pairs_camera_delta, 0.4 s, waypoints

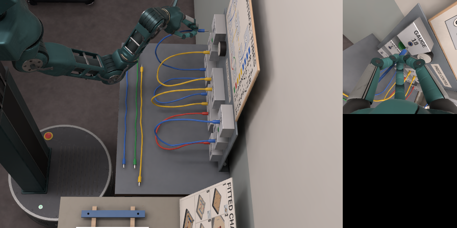R 84 -315 1615, 75 19 64, 34 72 -61, 0, tips 0 -9 154, 2 1 152, -8 5 154. Base. Camera 2428, 6 -45 -89

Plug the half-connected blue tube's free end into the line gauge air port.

position x=+35 y=+0 z=+0 rotation rx=-0.3 ry=+5.2 rz=-1.2 grip=+14 thumb thumb_x=+0 thumb_y=+19 thumb_z=-11 index index_x=-18 index_y=-10 index_z=-13 middle middle_x=+23 middle_y=-13 middle_z=-16 | base forward=+0 left=+0 turn_left=+0.0
